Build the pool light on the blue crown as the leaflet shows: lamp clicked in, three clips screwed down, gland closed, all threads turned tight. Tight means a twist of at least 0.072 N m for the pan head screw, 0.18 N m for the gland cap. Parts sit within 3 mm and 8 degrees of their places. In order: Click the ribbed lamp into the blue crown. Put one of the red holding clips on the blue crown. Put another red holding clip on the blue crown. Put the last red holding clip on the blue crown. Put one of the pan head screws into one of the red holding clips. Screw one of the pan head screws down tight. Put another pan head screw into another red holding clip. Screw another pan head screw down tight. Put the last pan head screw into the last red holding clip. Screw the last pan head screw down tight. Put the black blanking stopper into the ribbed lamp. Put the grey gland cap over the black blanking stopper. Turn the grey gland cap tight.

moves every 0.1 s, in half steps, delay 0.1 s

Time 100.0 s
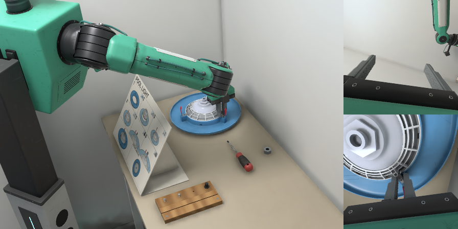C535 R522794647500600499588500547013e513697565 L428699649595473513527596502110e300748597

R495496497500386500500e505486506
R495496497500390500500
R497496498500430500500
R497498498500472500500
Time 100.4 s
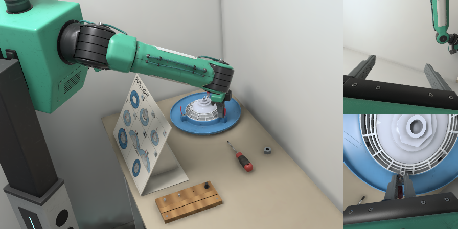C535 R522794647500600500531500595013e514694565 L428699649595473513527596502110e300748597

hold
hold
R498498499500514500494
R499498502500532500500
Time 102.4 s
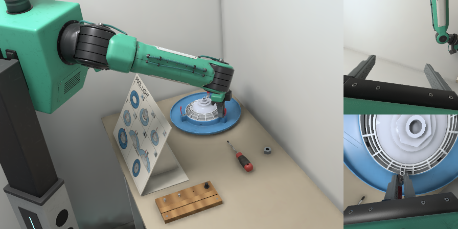C535 R522794647500600500531500595013e514694565 L428699649595473513527596502110e300748597

hold
hold
R497496500500514500495
R497498500500532500500
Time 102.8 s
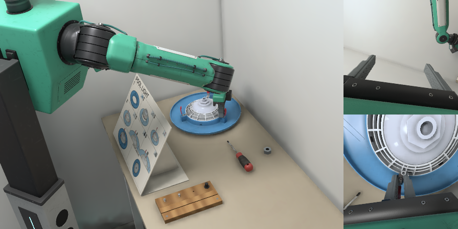C535 R522794647500600500527500596010e515694565 L428699649595473513527596502110e300748597

R497498500501566498500
R499498502501594498500e496508502
R499498502500610500497
R499498502500604500500
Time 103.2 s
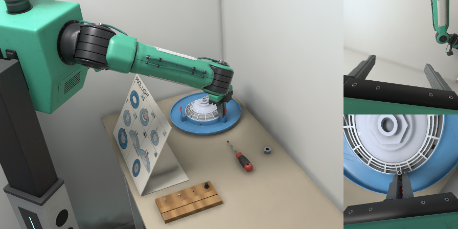C535 R522794647500600500572500570007e514695565 L428699649595473513527596502110e300748597

R499498502500568500500
hold
hold
hold
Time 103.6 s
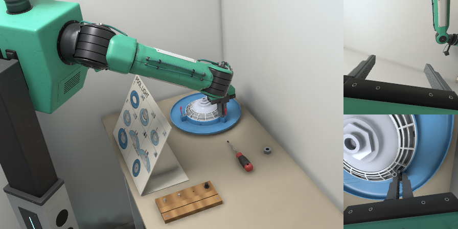C535 R523794648499600500593501536007e513697564 L428699648595473513527596502110e300748597

R497498500501490498506
R496498499501474498500
R496498499500438500500e504490508
R496496499500404500500
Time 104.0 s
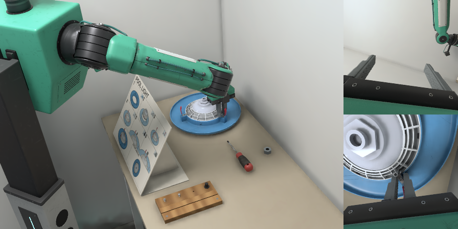C535 R522794648500600500588500548013e513697564 L428699649595473513527596502110e300748597

R495496497500386500500
R496498495500390500500
R498496496500430500500
R497498498500474500500
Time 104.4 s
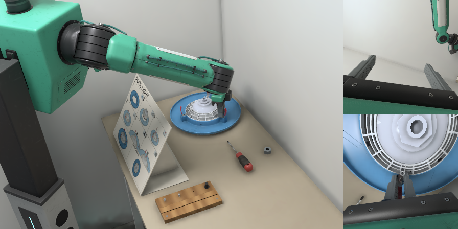C535 R522794647500600500530500595013e514695565 L428699649595473513527596502110e300748597

hold
hold
R498498499500514500494e501496506
R498496499500532500500
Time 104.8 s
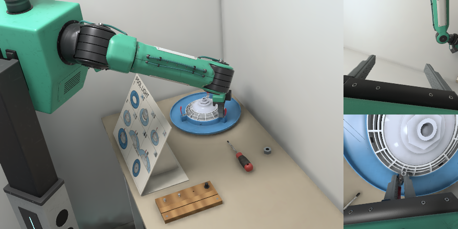C535 R522794647500600500526500596010e514695565 L428699649595473513527596502110e300748597

R499496502500566500500
R500496503498594499500
R502498501500610500500
R502498501501604498500e494508501
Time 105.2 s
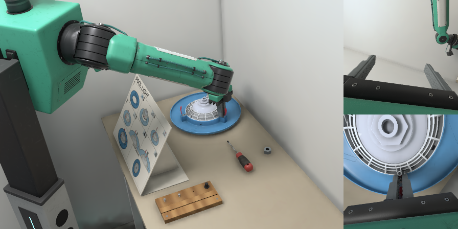C535 R522794648500600499572501570008e514696565 L428699649595473513527596502110e300748597

R500498500501568498500
hold
R497498498500504500500
hold
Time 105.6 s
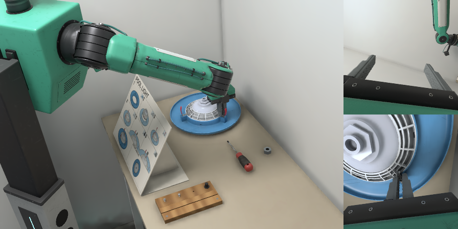C535 R523794648500600500593500536008e513697565 L428699649595473513527596502110e300748597

R497498498500498500505
R497498498500488500500
R496498499500474500500
R496496499500438500500
R496496499500404500500
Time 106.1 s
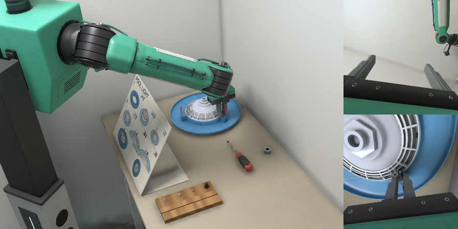C535 R523794648500600500590500544013e513697565 L428699648595473513527596502110e300748597

R497496498500388500500e506486509
R497496498500392500500
R497496498500432500500
R497498498500474500500
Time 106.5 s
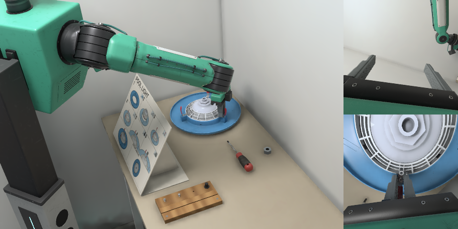C535 R522794648500600500537500593013e514694565 L428699649595473513527596502110e300748597

hold
hold
R498498499500514500495
R498498499500532500500
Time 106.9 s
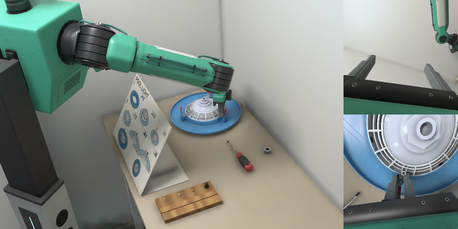C535 R522794647499600500526500597013e514694565 L428699649595473513527596502110e300748597

R497498500500564500500
R499498502498594499500e494508501
R499498502498610499497
R499498502501606498507
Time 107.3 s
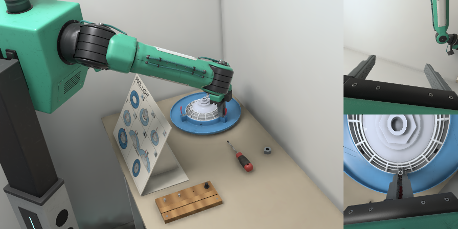C535 R522794648499600500563501577008e514696565 L428699649595473513527596502110e300748597

R500498500501568498500
R498498499500526500500
R497498498500504500500
hold
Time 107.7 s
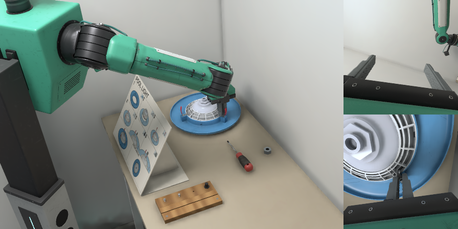C535 R523794648500600500593500537008e513697565 L428699649595473513527596502110e300748597

hold
hold
R496498499500490500510
R496498499500472500505e503492507
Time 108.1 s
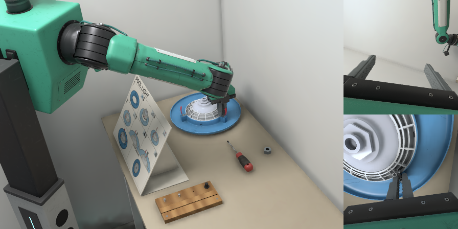C535 R523794648500600500593500537008e513697564 L428699649595473513527596502110e300748597

R496498499500438500500
R498496499500406500500
R495496497500388500500
R495496497500390500500e506486509
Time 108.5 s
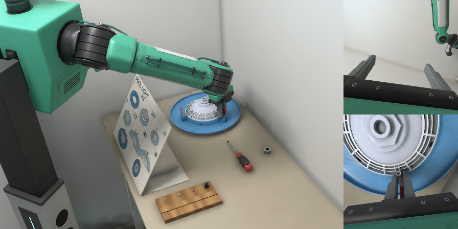C535 R522794648500600500562500578013e514696565 L428699649595473513527596502110e300748597

R497498498500430500500
R498498499500474500500
R498498499
hold
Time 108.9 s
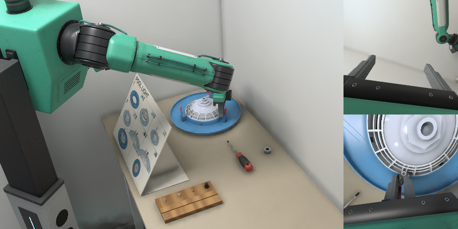C535 R522794647500600500525500597013e515694566 L428699649595473513527596502110e300748597

R498496499500504500495
R498496499500514500500
R497496500500530500500
R499498502500564497500
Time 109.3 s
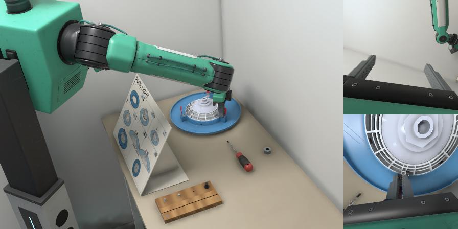C535 R522794648499600500532500595008e515694566 L428699649595473513527596502110e300748597

R499498502500594497497
R499498502500608500500e494512501
R499498502500604500500
R500498500500568500500
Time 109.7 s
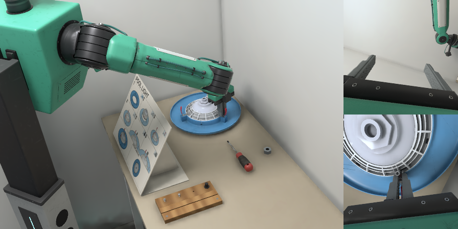C535 R523794648500600500583501555007e514696565 L428699649595473513527596502110e300748597

hold
R498498499501504498500
hold
hold
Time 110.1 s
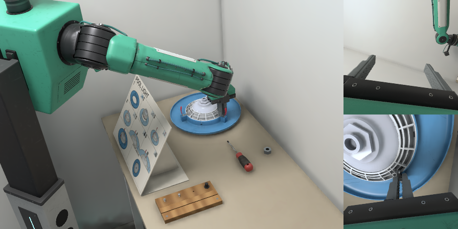C535 R523794648500600500593500537007e513697565 L428699649595473513527596502110e301748597

R496498499500490500506
R496498499500474500500
R496498499500438500500
R497496498500404500500e504486508
